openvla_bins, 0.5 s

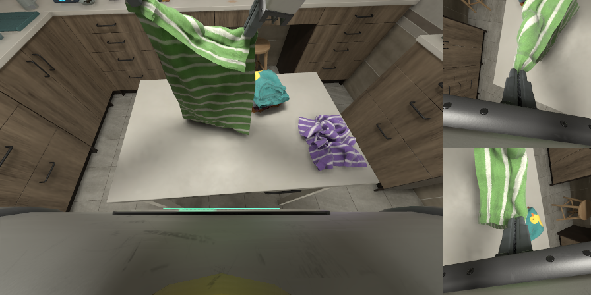R 59 -245 301, -23 2 97, -5 -100 1, 2. L -151 -259 248, 18 0 98, 5 100 -1, 2. Base. Head 0 62. Camera 1333, 0 -47 -88

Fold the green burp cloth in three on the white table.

116 98 144 137 128 128 0 114 96 141 137 128 128 0 128 128 128 128 128
